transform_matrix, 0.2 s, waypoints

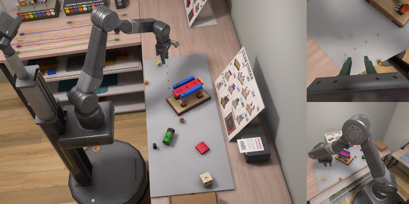R 500 318 140, -1 -1 -100, -46 -89 1, 36. Base. Camera 524 -1143 1548, -6 63 -77, 99 -5 -12
matrix: 0.890 -0.457 -0.008 0.500 -0.457 -0.889 -0.009 0.318 -0.003 0.012 -1.000 0.140; gripper: 0.036
base: 0.000 0.000 0.000

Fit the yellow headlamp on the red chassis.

matrix: 0.994 -0.108 -0.004 0.486 -0.108 -0.994 -0.004 0.349 -0.004 0.004 -1.000 0.110
